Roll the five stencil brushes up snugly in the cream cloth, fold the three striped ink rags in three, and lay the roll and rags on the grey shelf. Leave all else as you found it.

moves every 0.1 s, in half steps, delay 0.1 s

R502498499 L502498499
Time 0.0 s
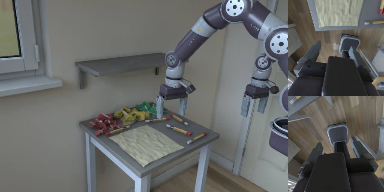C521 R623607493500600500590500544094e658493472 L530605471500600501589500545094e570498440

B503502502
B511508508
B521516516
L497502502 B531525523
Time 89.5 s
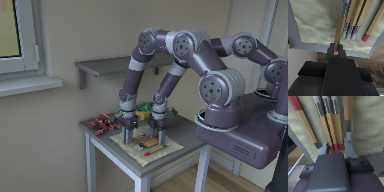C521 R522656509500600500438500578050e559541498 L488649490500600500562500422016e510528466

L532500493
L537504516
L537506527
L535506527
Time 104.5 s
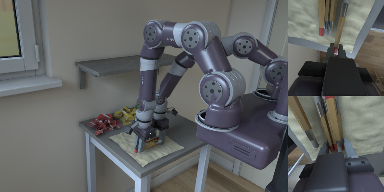C521 R522656509500600500438500578050e559541498 L498648477488598516561519424016e514523460

L487498524514500512500
L485496524512500510500
L486496522511500509500
L492498512e621560382
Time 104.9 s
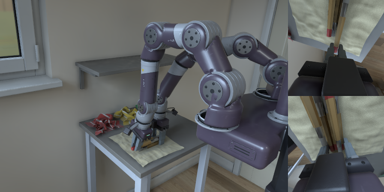C521 R522656509500600500438500578050e559541498 L495648481482595524560530426016e514524460

Le619558381
Le619558381
Le619558381
Le619558381
Le619558381
Le619558381
Le619558381
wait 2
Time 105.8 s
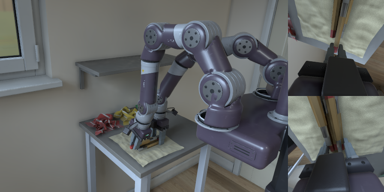C521 R522656509500600500438500578050e559541498 L494648483479594526559533426016e514525460

hold
hold
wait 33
L503498505502500501500
L506498511505500504500
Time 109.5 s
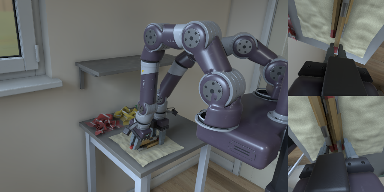C521 R522656509500600500438500578050e559541498 L494648483479594526559533427016e514525460

L511500518506500505500
L516500519505500504500
L520502520503500503500
L521502518
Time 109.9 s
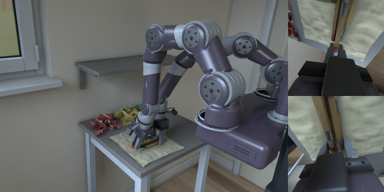C521 R522656509500600500438500578050e559541498 L496649486477593529558537428016e517526463

L524502518
L522502517
L518502513
L515500507
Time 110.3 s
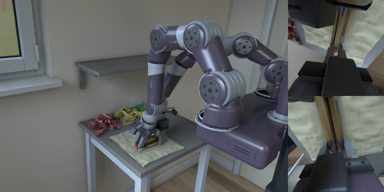C521 R522656509500600500438500578050e559541498 L500650490476593529558538428016e520527466

hold
L504498501
hold
hold
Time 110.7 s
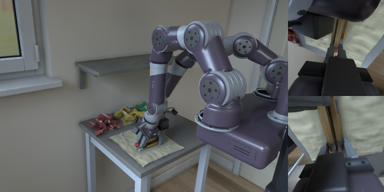C521 R522656509500600500438500578050e559541498 L502650491476593529558538428016e521527466

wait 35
L501500498
hold
L503502500
hold
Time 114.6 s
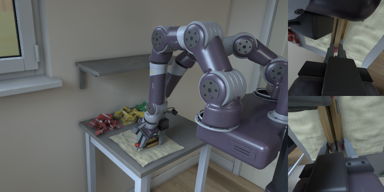C521 R522656509500600500438500578050e559541498 L502650491477593529558538428016e521527466

L503500500
L501498498
hold
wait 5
L503498500500500500510
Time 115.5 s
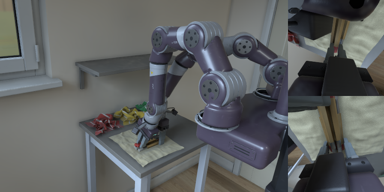C521 R522656509500600500438500578050e559541498 L502650491476593529558538428016e521527466

L503498500500500500506
hold
hold
hold
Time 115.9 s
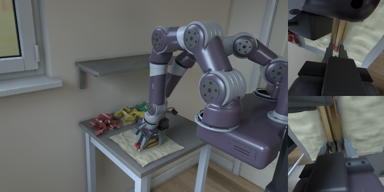C521 R522656509500600500438500578050e559541498 L502650491477593529558538428022e521527466

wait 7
L503490497
L504482495500500500503
L508478491
L512480486497500497500
L517488475488500492500
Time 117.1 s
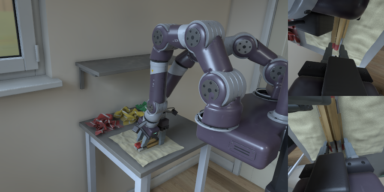C521 R522656509500600500438500578050e559541498 L503647489477593529558537428025e522524465

L519496466481500486503
L523500459476500482500
L525502456475500481500
L527504457476500482500
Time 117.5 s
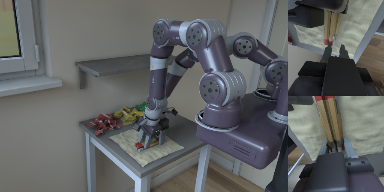C521 R522656509500600500438500578050e559541498 L507646482487598516561521424028e521521464

L527508460482500484500
L527510463486500488500
L526512467488500490500
L522512474491500492500
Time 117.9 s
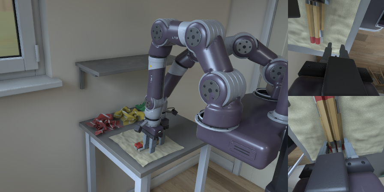C521 R522656509500600500438500578050e559541498 L512649474497600504562505422028e520522464

L514508483494500495500
L508502491
hold
hold
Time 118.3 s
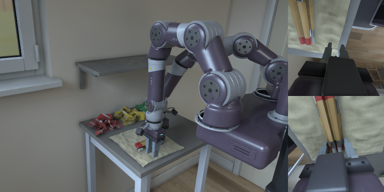C521 R522656509500600500438500578050e559541498 L514650471500600500563500422028e519523465

hold
hold
hold
L503500500
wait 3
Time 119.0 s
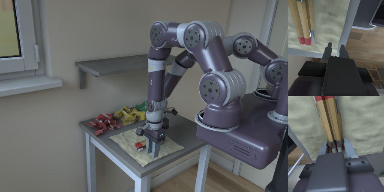C521 R522656509500600500438500578050e559541498 L514650471500600500563500422028e519523465

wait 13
R503498500500498500500
R503498500500498500505
hold
hold
hold
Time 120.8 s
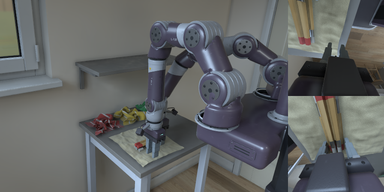C521 R522656509500600500437500578055e559541498 L514650471500600500563500422028e519523465

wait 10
R501490498500500500504
R503480500
R507466498
R515458495500502500496
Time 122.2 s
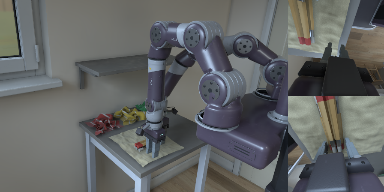C521 R522654509500600500437500578059e559539498 L514650471500600500563500422028e519523465

R526462485
R537476476501500498484
R542488467
R543496463500500500478
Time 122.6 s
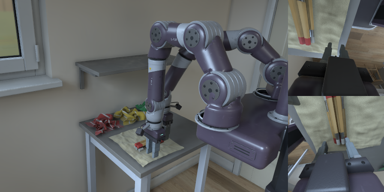C521 R527647505500600501438499578043e563529495 L514650471500600500563500422028e519523465

R542500457
R542502457498500499495
R538510459
R533516465
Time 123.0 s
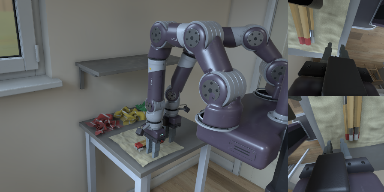C521 R536647497500600500438500578029e564527490 L514650471500600500563500422028e519523465

R522516474
R516512482
hold
hold
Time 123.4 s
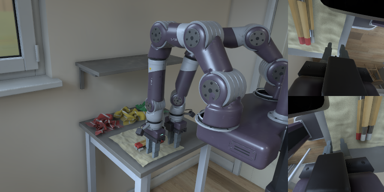C521 R540651492500600500438500578029e564528488 L514650471500600500563500422028e519523465

hold
R503502500 L500502500
R503506500 L500506503
R501512498 L499512504
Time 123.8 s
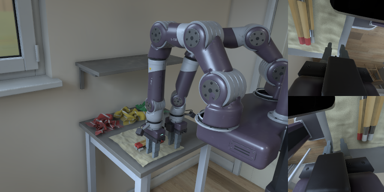C521 R540651492500600500438500578029e564529488 L514651471500600500563500422028e519524465

R500516500 L499516504e492516512
R502518501 L497518503e490518512
R502516501 L498516506502500501500e491518511
R503514500 L499514504
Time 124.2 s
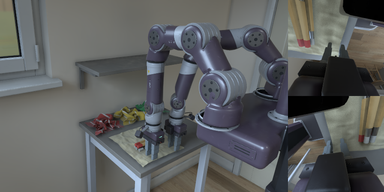C521 R540655492501600500438500578029e562532488 L513655472501600500563500422028e517528468

R504508498500500503500 L500508503
R504504498 L500504500
hold
R503498500500500500497
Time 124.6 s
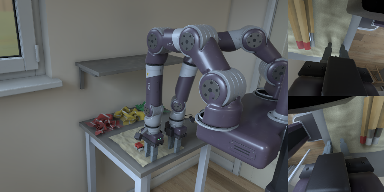C521 R540657492499600500438500578029e562533488 L513657473500600500563500422028e517529468

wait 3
L503498500
hold
hold
R500500500500500500503
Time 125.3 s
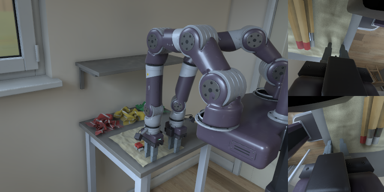C521 R540657492500600500438500578026e562533488 L513657473500600500563500422028e517529468

hold
R501502498 L503502500
hold
R503502500 L501502498
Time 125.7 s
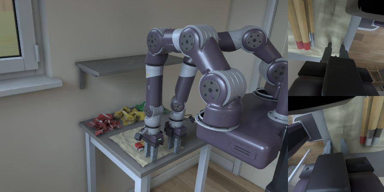C521 R540657492500600500438500578028e562533488 L513657473500600500563500422028e517530468

L500502500
R503502500500500500495 L500502500500500500496
R502502501 L500502503
R500504503500500500494 L499504504500500500495
